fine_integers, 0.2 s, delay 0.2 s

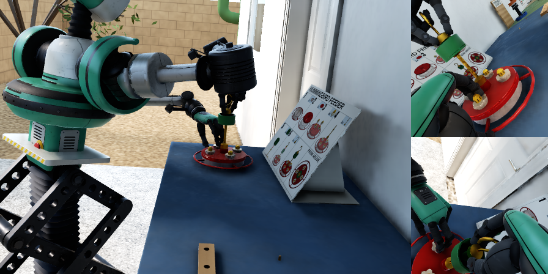R 459 -215 188, 2 1 -100, 99 15 3, 18, tips 15 29 125, 24 62 126, 6 63 126, -10 40 66, -21 39 59. L 485 -142 40, -7 -50 -87, 14 85 -50, 58, tips 15 -13 125, 24 -87 126, 5 -86 125, -10 -43 56, -22 -42 51. Base. Camera -546 -1076 463, 70 66 -27, 70 -71 7
45947,-21536,18768,20369,23768,388,1849,1476,2906,12532,2399,6175,12621,633,6334,12571,-973,4004,6631,-2145,3895,5941,48463,-14223,3968,-2395,-29901,8047,5817,1477,-1343,12452,2378,-8694,12569,548,-8625,12519,-1044,-4298,5585,-2192,-4188,5099,0,0,0

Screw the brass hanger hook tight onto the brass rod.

46000,-21553,18423,20373,23781,379,0,1935,6392,10829,2038,4431,11852,520,4292,11651,-971,4013,6072,-2048,4035,5581,48459,-14252,3382,-2380,-29859,8046,4321,1592,-2498,12358,2149,-7775,12568,706,-7727,12420,-1066,-4332,5561,-2149,-4185,5098,0,-2,1
